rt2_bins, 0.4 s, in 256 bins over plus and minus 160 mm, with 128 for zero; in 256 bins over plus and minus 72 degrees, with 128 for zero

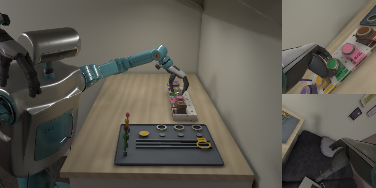R 444 -313 361, 0 0 -100, 100 0 0, 96, tips 15 -12 123, 21 106 124, 4 106 125. L 525 560 85, 0 0 -100, -94 -34 0, 39, tips 15 -20 124, 24 -75 125, 6 -74 125. Base. Camera 984 -692 566, -45 82 -36, 88 48 0

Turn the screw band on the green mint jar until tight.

0 128 128 128 128 128 128 0 128 128 128 128 128 128 128 128 128 128 128 128 128 128 47 190 128 128 128 128 128 128 128 128 128 128 128 128
